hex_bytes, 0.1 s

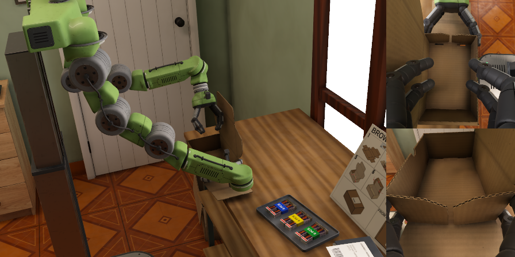R 22 1024 1592, -25 41 88, 96 0 28, 126, tips 19 -81 141, 18 80 141, -18 80 142, -18 -80 142. L -9 891 1692, 15 85 -50, -96 0 -28, 49, tips 19 33 146, 18 -32 146, -18 -33 147, -18 33 146. Base. Camera 1842, -4 46 89, 100 8 0

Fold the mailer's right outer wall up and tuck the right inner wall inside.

8008008008008008000007FD7857D98008C67D98009127F38006ED7ED8008008008008008009AF800800800800800800800800800800800800800800800
